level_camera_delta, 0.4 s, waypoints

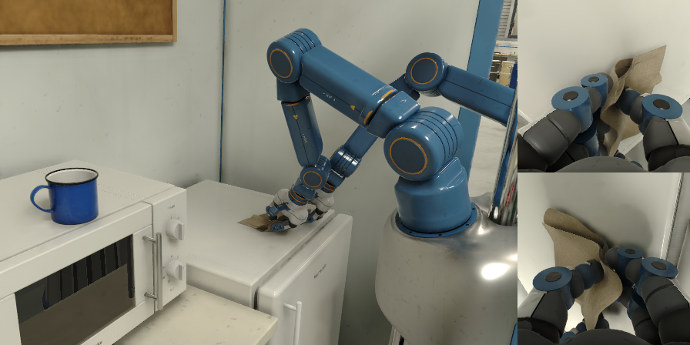R 162 542 1303, -43 85 30, 65 52 -55, 0, tips 0 -11 113, 16 10 115, -16 10 116. L 83 543 1212, -36 85 38, -65 -52 55, 0, tips 0 19 115, 17 0 116, -17 1 115. Camera 1426, 1 31 95, 100 -5 0

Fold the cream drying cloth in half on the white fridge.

R520502511500500500500t500504497i499497498m500495497 L519502511t500491495i499507496m502506497
